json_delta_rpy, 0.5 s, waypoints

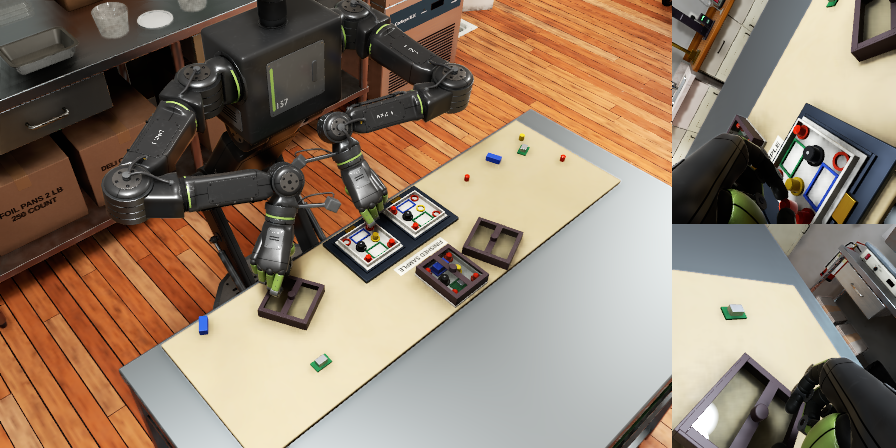R 418 -302 56, 0 0 -100, 58 -82 1, 16, tips 17 25 106, 17 69 108, 6 43 74, -10 41 66, -22 39 59. L 399 -46 65, 7 25 -97, -96 29 1, 2, tips 18 -34 106, 19 -57 108, 6 -45 65, -10 -42 58, -22 -41 52. Base. Camera 1146 -780 1122, -53 45 -72, 65 76 0

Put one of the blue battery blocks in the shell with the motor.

{"right": {"position": {"x": -15.2, "y": -55.9, "z": -3.8}, "rotation": {"roll": 0.0, "pitch": 0.1, "yaw": -21.9}, "thumb": {"thumb_x": 0.0, "thumb_y": 0.5, "thumb_z": -0.4}, "index": {"index_x": -0.5, "index_y": -0.4, "index_z": -0.2}, "middle": {"middle_x": 0.0, "middle_y": 0.0, "middle_z": 0.1}, "ring": {"ring_x": 0.0, "ring_y": -0.3, "ring_z": -0.7}, "little": {"little_x": 0.3, "little_y": 0.1, "little_z": -0.6}}, "left": {"position": {"x": 1.1, "y": -61.8, "z": -10.6}, "rotation": {"roll": 1.2, "pitch": -0.5, "yaw": -2.3}, "grip": 0.00, "thumb": {"thumb_x": 0.5, "thumb_y": -2.6, "thumb_z": -1.4}, "index": {"index_x": 0.6, "index_y": 4.3, "index_z": -2.2}, "middle": {"middle_x": 0.0, "middle_y": 0.2, "middle_z": 0.1}, "ring": {"ring_x": 0.7, "ring_y": 0.6, "ring_z": 0.5}, "little": {"little_x": 0.4, "little_y": 0.0, "little_z": -0.1}}, "base": {"forward": 0.7, "left": 0.1, "turn_left": 0.0}}
